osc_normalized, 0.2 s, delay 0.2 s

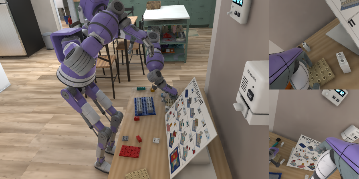R 443 -153 420, 0 0 -100, 100 0 0, 96, tips 15 -12 123, 21 106 124, 4 106 125, -13 107 122. L 556 42 5, 0 0 -100, -96 -27 0, 33, tips 15 -14 109, 15 -80 110, 6 -44 74, -10 -40 66. Base. Camera 789 -980 761, -37 77 -52, 92 39 -7

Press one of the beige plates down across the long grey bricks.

[0.000, 0.000, 0.000, 0.000, 0.000, 0.000, -1.00, 0.000, 0.000, 0.000, 0.000, 0.000, 0.000, 0.000, 0.000, 0.000, 0.000, 0.000, 0.000, 0.000, 0.000, 0.000, 0.000, 0.000, 0.000, 0.48, 0.000, -0.013, 0.000, 0.000, 0.019, 0.000, 0.000, 0.000, 0.000, 0.000, 0.000, 0.000, 0.000, 0.000, 0.000]
